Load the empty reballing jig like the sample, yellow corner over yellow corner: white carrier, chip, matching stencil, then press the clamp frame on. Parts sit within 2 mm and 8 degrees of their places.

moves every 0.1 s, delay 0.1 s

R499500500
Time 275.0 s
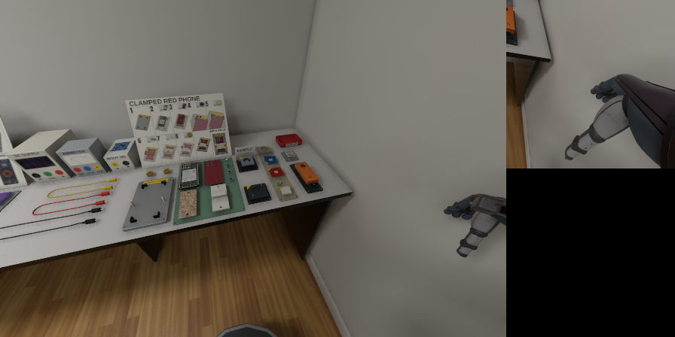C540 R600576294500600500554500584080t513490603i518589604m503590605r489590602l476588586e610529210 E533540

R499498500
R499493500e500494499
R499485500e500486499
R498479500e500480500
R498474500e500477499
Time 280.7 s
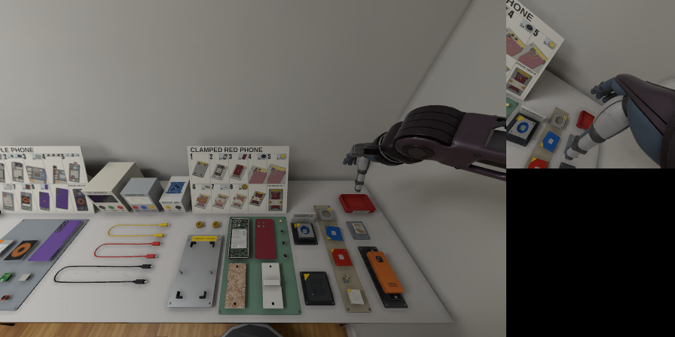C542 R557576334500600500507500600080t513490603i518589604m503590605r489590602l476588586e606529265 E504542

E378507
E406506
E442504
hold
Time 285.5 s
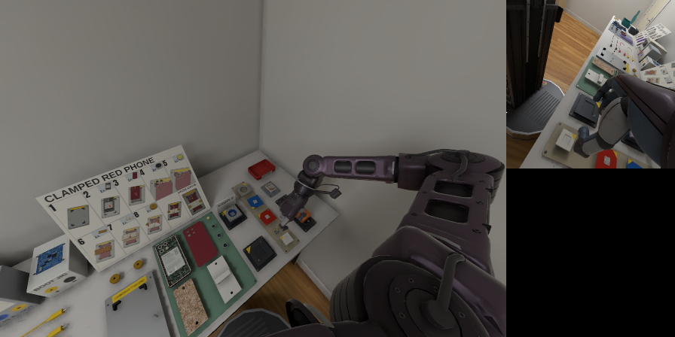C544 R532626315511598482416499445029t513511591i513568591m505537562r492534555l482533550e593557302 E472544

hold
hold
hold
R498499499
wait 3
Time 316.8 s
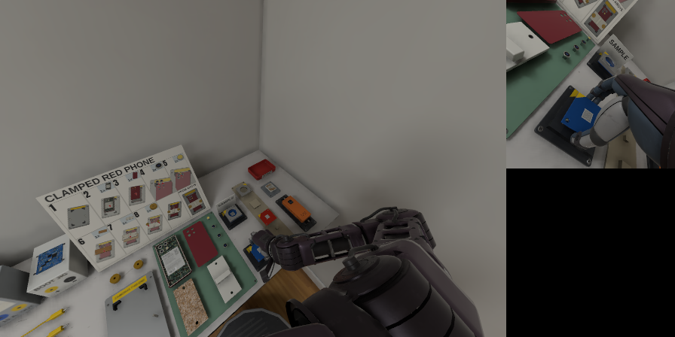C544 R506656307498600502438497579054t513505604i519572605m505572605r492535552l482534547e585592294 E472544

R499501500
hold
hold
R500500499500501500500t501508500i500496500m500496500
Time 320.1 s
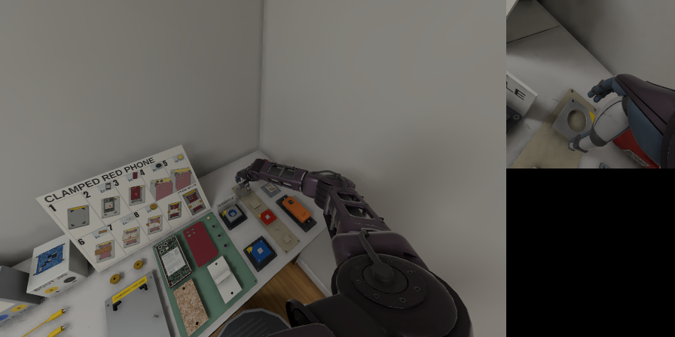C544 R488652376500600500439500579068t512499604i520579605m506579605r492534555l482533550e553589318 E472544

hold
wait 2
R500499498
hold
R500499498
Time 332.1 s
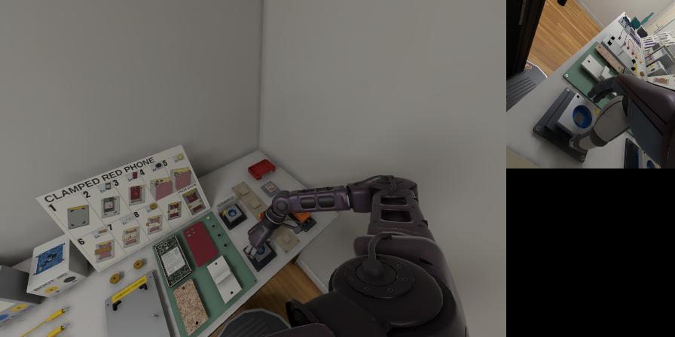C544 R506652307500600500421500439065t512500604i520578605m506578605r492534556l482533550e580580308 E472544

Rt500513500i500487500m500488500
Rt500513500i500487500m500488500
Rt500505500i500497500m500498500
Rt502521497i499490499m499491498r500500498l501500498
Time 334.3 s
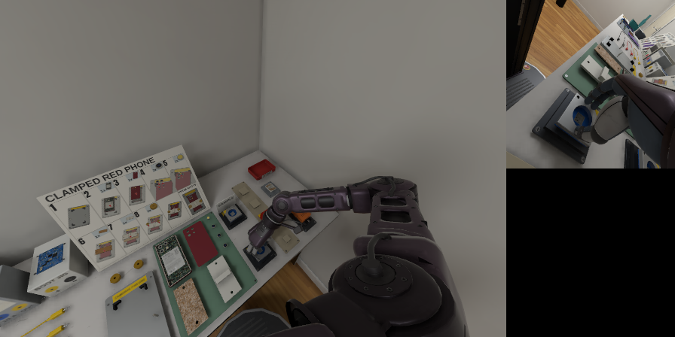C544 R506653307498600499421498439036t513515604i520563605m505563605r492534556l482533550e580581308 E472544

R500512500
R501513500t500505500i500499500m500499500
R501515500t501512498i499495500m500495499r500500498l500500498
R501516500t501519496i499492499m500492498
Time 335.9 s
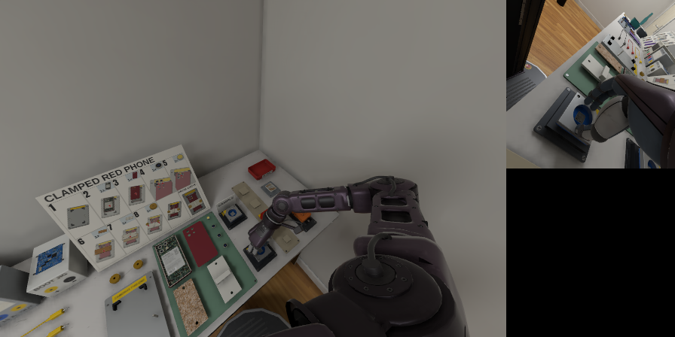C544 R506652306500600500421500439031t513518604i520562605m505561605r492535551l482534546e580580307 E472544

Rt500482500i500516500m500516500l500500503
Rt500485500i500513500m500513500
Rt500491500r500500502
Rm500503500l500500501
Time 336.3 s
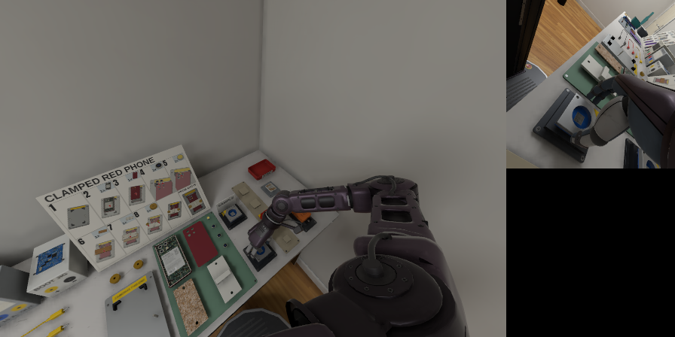C544 R506652306500600500421500439061t512503605i520577606m505577605r492535553l482534548e580580308 E472544

hold
Rr500500501
R499503499r500499501l501499501
R499506499
R499509499
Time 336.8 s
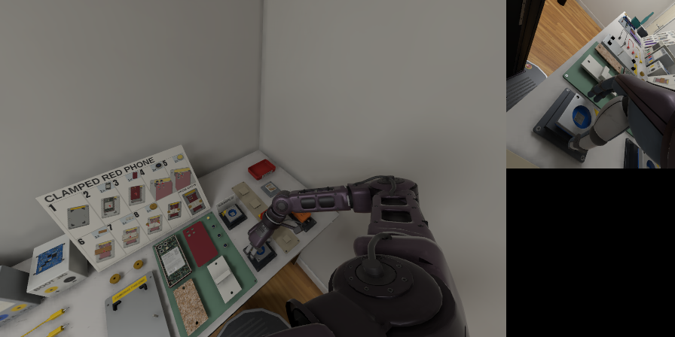C544 R506652306500600500421500439068t512499605i520579606m505579605r492534555l482533550e580580308 E472544

R499508499
R499505500
R499502500
hold
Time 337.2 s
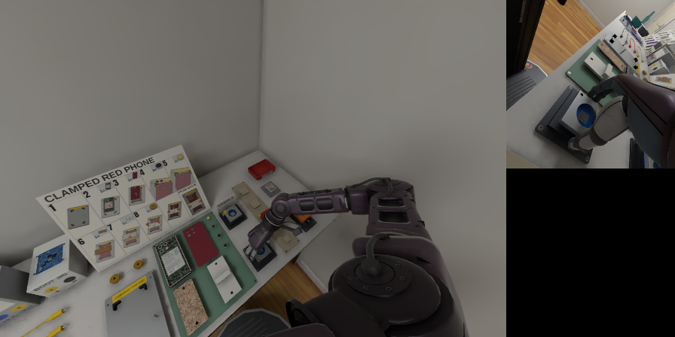C544 R506655306500600500421500439068t512499605i520579606m505579605r492534555l482533550e580582308 E472544

Rt500504500i500497500m500495500
hold
Rt500504500i500497500m500495500
Rt500504500i500497500m500495500
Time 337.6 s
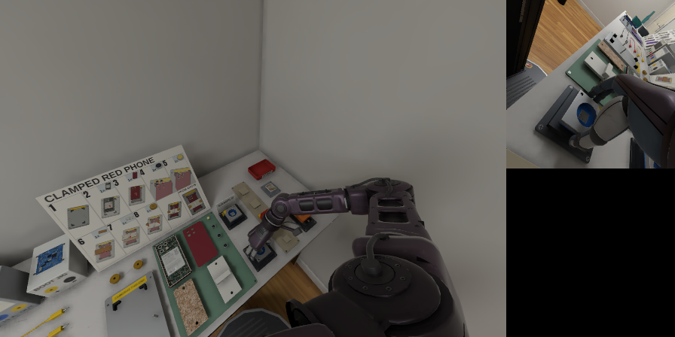C544 R506655306500600500421500439061t513502605i520577606m505575605r492534555l482533550e579582308 E472544

Rt500504500i500497500m500495500
Rt500504500i500497500m500500499
Rt500499500i500497500m500501500
Ri500501500
Rt500505500i500499500m500496500l500500499
Rt501512500i499495500m500493500r500500498l500500498
Rt501516499i499493500m500491499
Rr500500497l501500498
Rt501515499i500493500m500491499l501500498
Rr500500498
Rr500500498l500500498
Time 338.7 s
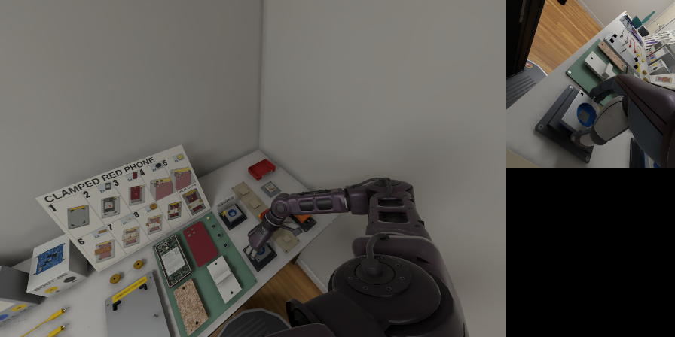C544 R506655306500600500421500439053t513507605i520573606m505573605r492533552l483533547e579582308 E472544

Rt500515499r500500498l500500498
hold
R499499499r499500498l500500498
hold
R499498499
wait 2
Rt500513499i500494500m500493499r500501499l500501500
Rt500505500i500498500m500497500r500501500
Rt500499500i500501500m500501500r500500501l500499500
Rt500497500i500503500m500503500r500499500l500499500
Rt500496500i500505500m500505500
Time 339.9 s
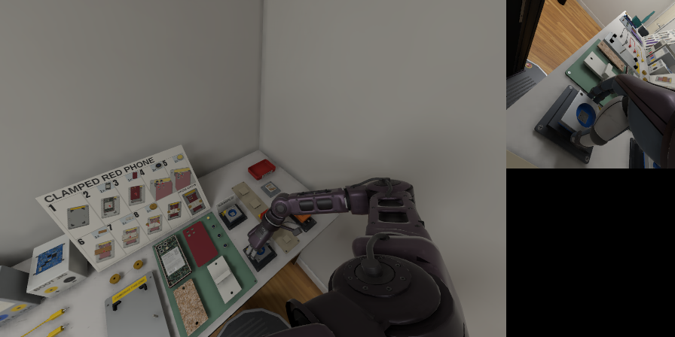C544 R506655306500600500421500439055t513505605i520573606m506573606r492534548l482533544e579582308 E472544

Rt500493500i500506500m500507500r500500502l500500502
Rt500495500r500501504l501500503
Rr500501504
Rt500496500i500505500m500505500r500500502l500501503
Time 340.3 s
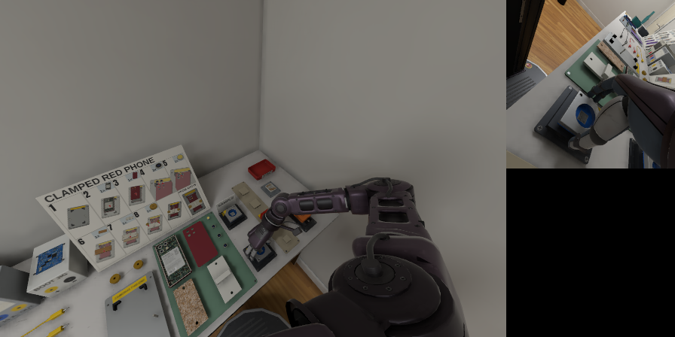C544 R506655306500600500421500439068t513499605i520580606m506580606r492533551l482533546e580582308 E472544

R500495500t500496500r500500502
R500488500l500500502
R501477502r500500502
R503467504
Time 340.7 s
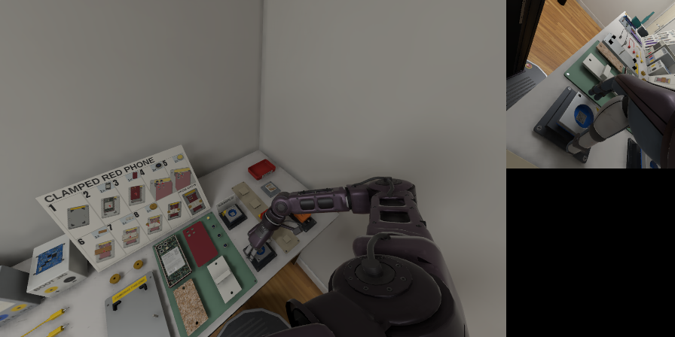C544 R506653306500600500421500439078t512494605i520585606m506585606r492533553l482533549e580581308 E472544

R507461509l500500501
R510460514r500500501
R511467515
R509477512
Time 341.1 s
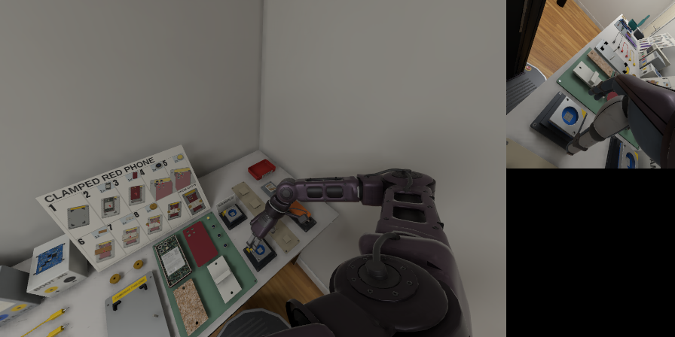C544 R509638310500600500421500439078t512494605i520585606m506585606r492533555l482533550e584573307 E472544

R505488507
R502496503
hold
R499500500
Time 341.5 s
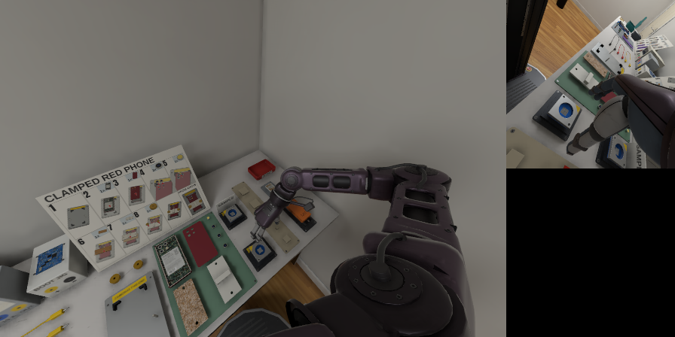C544 R511632314500600500421500439078t512494605i520585606m506585606r492533555l482533550e586570306 E472544

hold
hold
hold
hold
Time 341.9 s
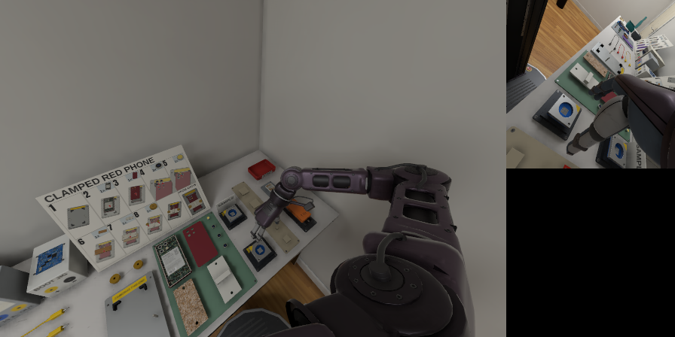C544 R511632314500600500421500439078t512494605i520585606m506585606r492533555l482533550e586570306 E472544

hold
hold
hold
hold
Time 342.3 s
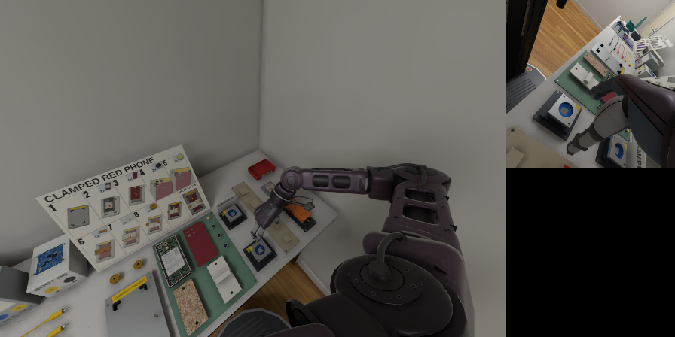C544 R511632314500600500421500439078t512494605i520585606m506585606r492533555l482533550e586570306 E472544

done
